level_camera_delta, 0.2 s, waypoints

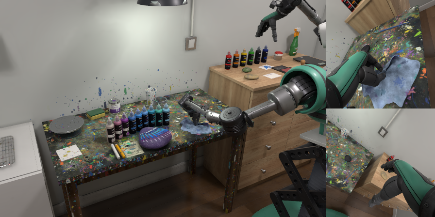R 520 321 1425, 0 100 0, -46 0 89, 96, tips 15 -12 123, 21 106 124, 4 106 125, -13 107 122, -28 104 102. L 185 789 1369, 4 100 7, -49 9 -87, 0, tips 16 -39 123, 16 -56 125, 6 -45 63, -10 -43 56, -22 -41 51. Camera 812, 0 45 89, 100 0 0

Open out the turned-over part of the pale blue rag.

R500500500 L494500495499500500500t503469484i506530483m500501501r500500500l500500500
